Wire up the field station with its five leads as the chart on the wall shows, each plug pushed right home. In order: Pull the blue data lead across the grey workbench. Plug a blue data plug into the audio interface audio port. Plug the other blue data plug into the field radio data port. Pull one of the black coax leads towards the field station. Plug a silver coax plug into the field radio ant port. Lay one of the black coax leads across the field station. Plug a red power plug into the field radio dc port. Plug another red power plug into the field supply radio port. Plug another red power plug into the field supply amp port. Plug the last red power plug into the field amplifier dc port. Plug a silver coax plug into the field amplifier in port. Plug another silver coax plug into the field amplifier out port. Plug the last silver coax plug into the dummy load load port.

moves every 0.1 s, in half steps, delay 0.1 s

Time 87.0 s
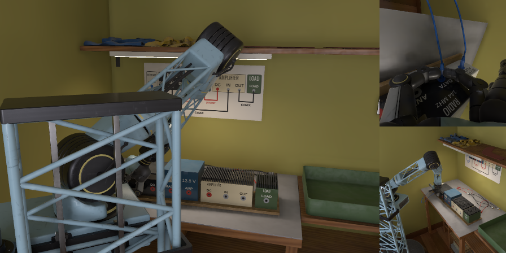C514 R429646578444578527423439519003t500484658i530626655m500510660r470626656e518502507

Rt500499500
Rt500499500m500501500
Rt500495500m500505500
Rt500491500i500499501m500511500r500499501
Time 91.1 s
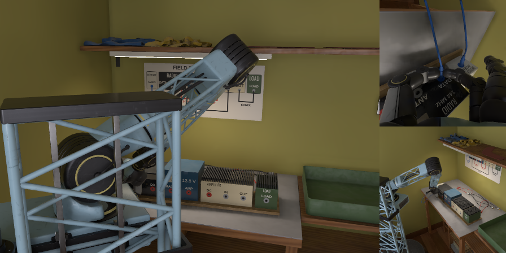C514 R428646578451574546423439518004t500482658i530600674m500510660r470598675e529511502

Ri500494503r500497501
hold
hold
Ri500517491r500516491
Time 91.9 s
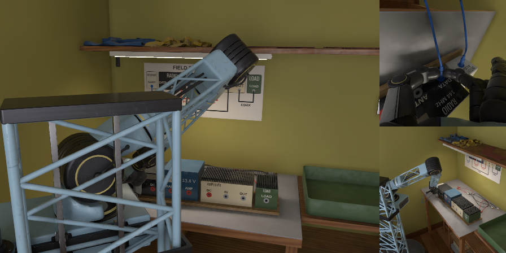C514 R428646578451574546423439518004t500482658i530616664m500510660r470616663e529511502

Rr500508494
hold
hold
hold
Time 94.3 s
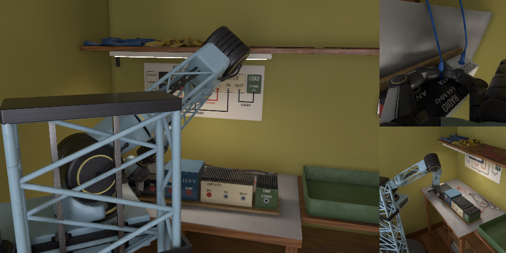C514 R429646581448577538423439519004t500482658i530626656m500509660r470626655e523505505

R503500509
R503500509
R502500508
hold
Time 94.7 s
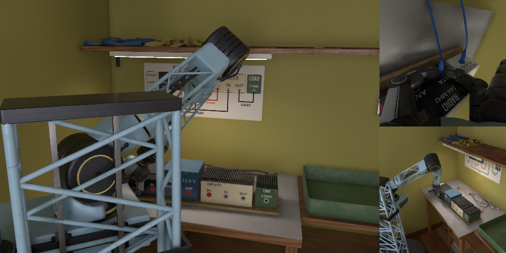C514 R429646582449577538423439519004t500482658i530626656m500509660r470626655e523506505

hold
R500498500t500506497m500491495
Rt500500499m500499500
Rt500499500m500501500
Rt500499500
Rt500499500m500502500
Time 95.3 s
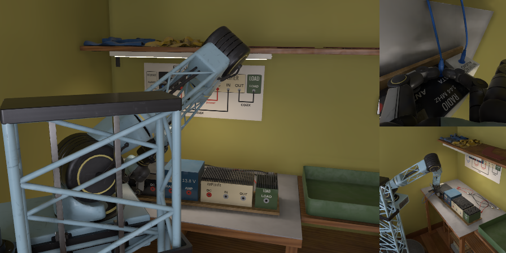C514 R430645582449577539423439519005t500481658i530626656m500509660r470626655e523505505

Rt500498500m500502500
R498500496502500501500t500494500m500506500
R497500491504502501500t500491500i500499501m500511500r500499501
R496502488t500490500m500511500
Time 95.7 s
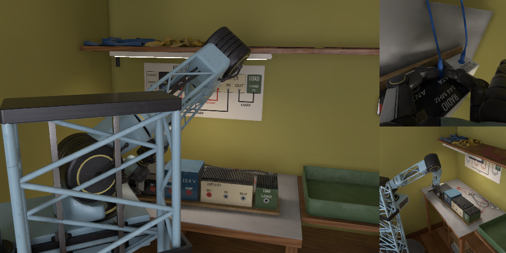C514 R429645581449576540423439518016t500476658i530626656m500515660r470626655e524507504

R496502488503502499500t500496500
R497502493503502499500t500501500r500499501
Rt500503500
hold
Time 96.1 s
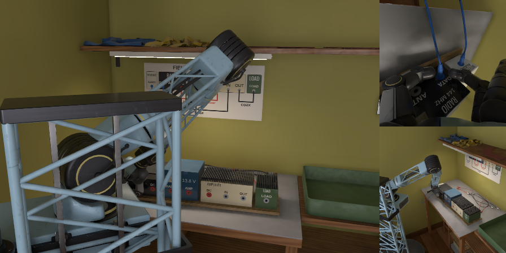C514 R429646579449575542423438518027t500473658i530625656m500523660r470625656e526508503

hold
Rt500502500m500498500
R503502499t500505500m500495500
hold
Rt500504500m500495500
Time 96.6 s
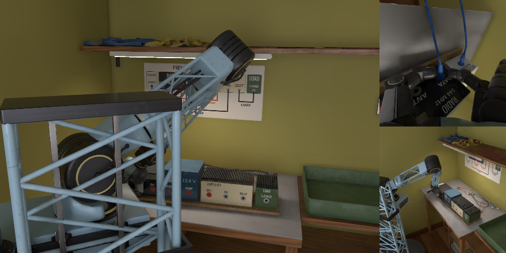C514 R429646579449575542423438518022t500476658i530625656m500521660r470625657e526508503

Rt500504500m500495500
Rm500495500
Rt500504500m500495500
Rt500504500m500495500
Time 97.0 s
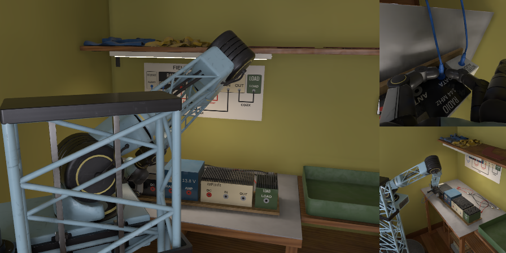C514 R429646579449575542423438518011t500480658i530625656m500515660r470625657e526508503

Rt500501500m500495500
Rt500499499m500495500
Rt500505496i500498501m500492495r500499501
Rt500515491i500495504m500480486r500496504
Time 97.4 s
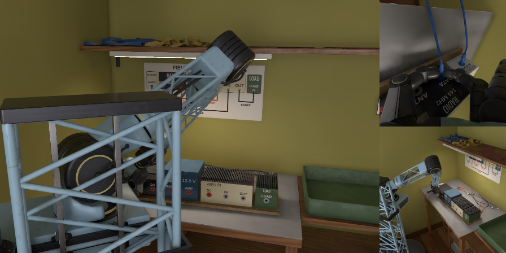C514 R429646579449575542423438518006t500481658i530625657m500510661r470625657e526508503

Rt500522486i500493506m500470475r500492507
Rt500523484i500492506m500468472r500491507
Rt500523485i500492506m500468474r500492507
Rt500520488i500492506m500471479r500492506
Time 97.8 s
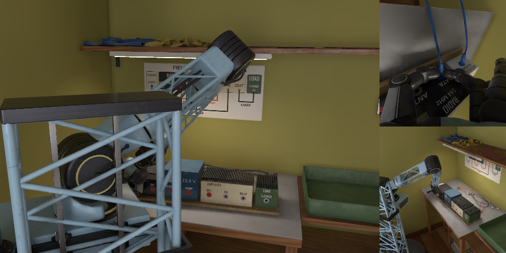C514 R429646579449575542423438518004t500483658i530619662m500510660r470618663e526508503

Rt500517490i500492505m500476483r500492505
Rt500514491i500492505m500478485r500492505
Rt500517490i500498501m500475482r500496502
Ri500516488r500519486
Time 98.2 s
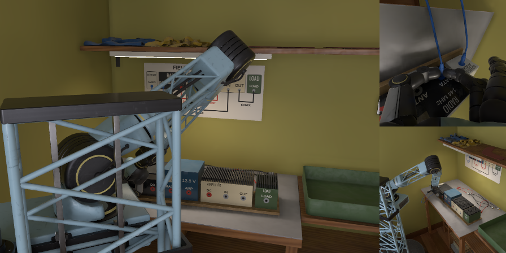C514 R429646579449575542423438518004t500483658i530607669m500510661r470607670e526508503

hold
Ri500514489
Ri500507494
hold
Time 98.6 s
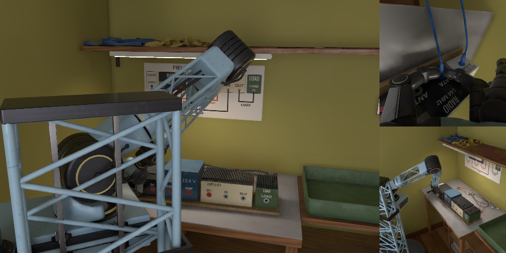C514 R429646579449575542423438518004t500483658i530623658m500510661r470624658e526508503

hold
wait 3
R498500503
R501500510498498499500
R503498517497496501500
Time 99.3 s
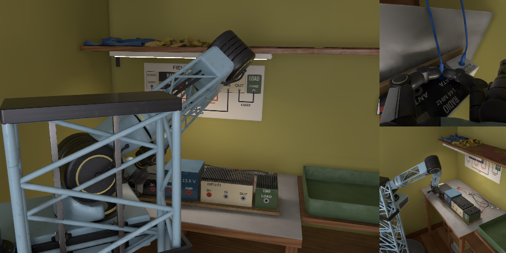C514 R429646579449575542423438518004t500483658i530626655m500510661r470625657e526508503

R503498521497496501500
R506498520497496501500
R504498519
R503498517
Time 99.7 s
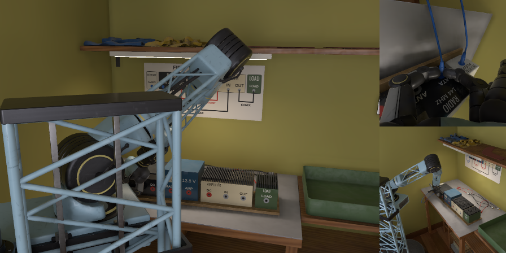C514 R429646581447576538423438518003t500483659i530626655m500510661r470625657e524506505

hold
hold
hold
R502500511
hold
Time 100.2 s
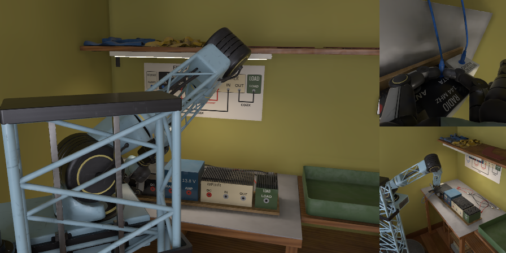C514 R430646581447576538423438518003t500483659i530626655m500510660r470625657e524506505

hold
R504500512
hold
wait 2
R500498500t500512493m500482488r500501499
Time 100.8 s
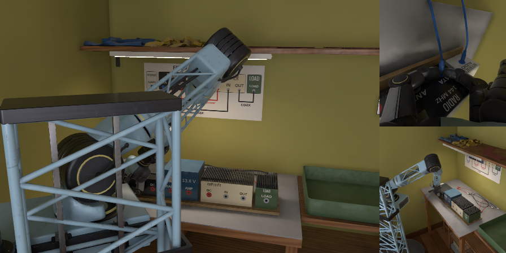C514 R430646582447576538423438518003t500483659i530626655m500510661r470625657e524506505

Rt500504498m500494497
Rt500499500m500501500r500501500
R500498500r500501500
R496498488t500499500m500501500
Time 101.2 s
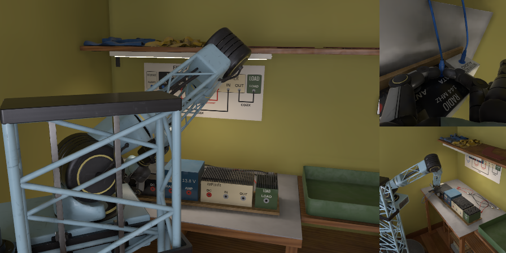C514 R430646582448576538423438518004t500482659i530626655m500510661r470624657e524506505

R493500474497500501500t500499500m500501500
R490500465t500496500m500504500r500501499
R490500467497498501500t500493499i500499501m500508499
R494500480
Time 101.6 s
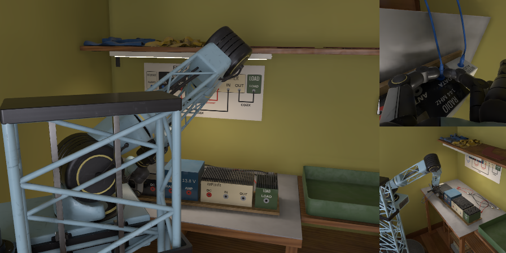C514 R428646576447577537423438518009t500480659i530626655m500513661r470620661e524505503

Rt500498499
Rt500502500r500504496
Rt500503500r500504496
Rt500504500m500498500r500503497
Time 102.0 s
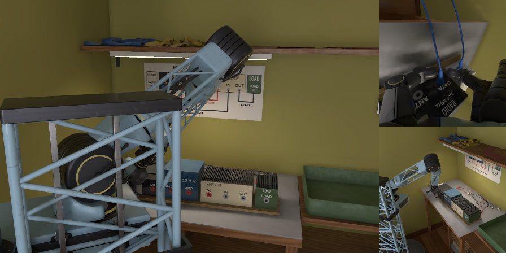C514 R428646574447577536423438518018t500477658i530625656m500519660r470622660e524505503

R498500496t500506500m500495500
R497500491
Rt500504500m500495500
R499500497t500504500m500495500
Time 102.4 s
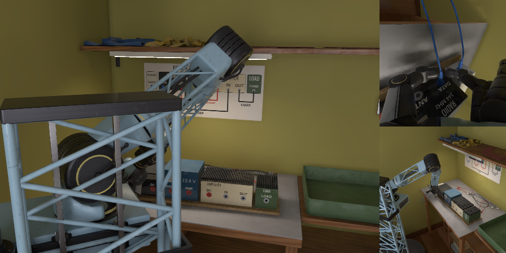C514 R427646574447577536423438518010t500482658i530625656m500515660r470621660e525505503

Rt500499500m500495500
Rm500495500
R501500503m500495500
R501500506m500495500
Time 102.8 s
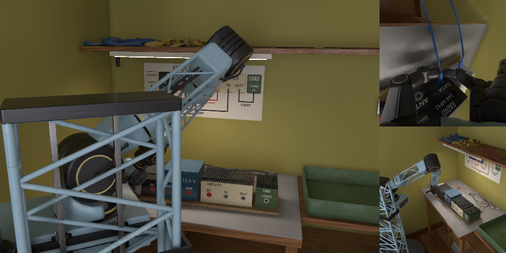C514 R427646573447577536423438518003t500483658i530625656m500510660r470621661e525505502

R501500506m500495500
Rt500503499i500499501m500497498
Rt500513493i500494505m500484488r500501499
Rt500521487i500493506m500472477r500498502
